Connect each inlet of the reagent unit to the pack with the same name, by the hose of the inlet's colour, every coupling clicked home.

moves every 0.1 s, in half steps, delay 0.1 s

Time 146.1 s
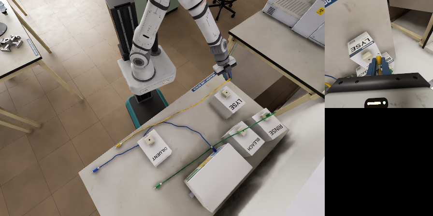C564 R599680383550581471584462538014e506565408

R503472447465492511500
R504484450466492514500
R501514464469492520500
R499536481474490524500
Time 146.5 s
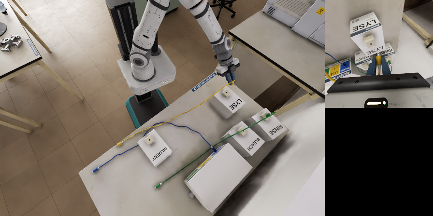C564 R599675372545577455584480551014e506565408

R498542495480490521500
R498536499485492515500
R498524499
R499516502
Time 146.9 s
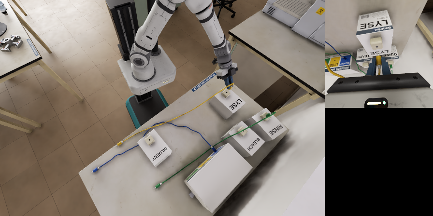C564 R599683371538576448582498557014e514568408

R499508502
hold
hold
hold
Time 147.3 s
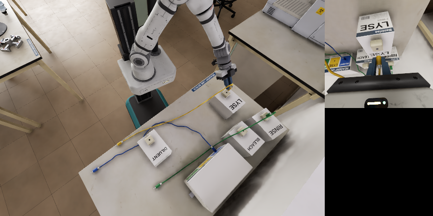C564 R599685371538576448582498557014e515569408

hold
R500500500499500502500
R499502497
R500508496500500504500
R498512495500500504500
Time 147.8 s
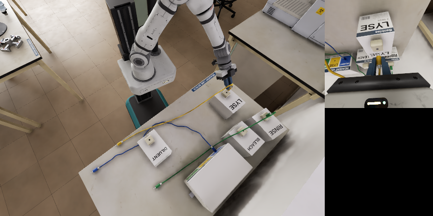C564 R599685371537576448582499557014e516570408

R500512496500500504500
R501512498
R500512500
R500512500
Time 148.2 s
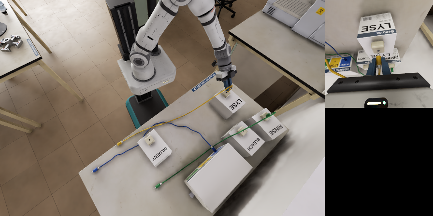C564 R599687370535578448582501557014e518571407

R500510500
R500510500
R500514500
R499518497502500501500
